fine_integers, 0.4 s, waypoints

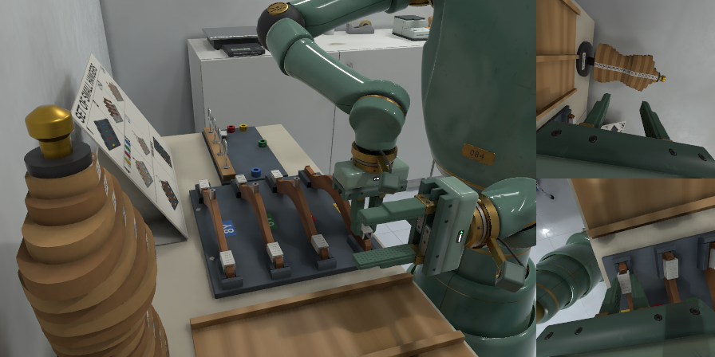R 376 -57 62, 0 0 -100, 93 -36 0, 18. L 540 78 189, 93 -36 0, 0 0 100, 52. Base. Camera 869 322 487, -53 -70 -49, -80 60 0
37604,-5651,6154,25890,17781,-32,1780,54032,7785,18890,13578,9345,9295,5210,0,0,0

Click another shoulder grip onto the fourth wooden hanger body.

37681,-5621,4448,25890,17781,-72,886,54026,7778,18893,13577,9344,9296,5210,-3,14,2
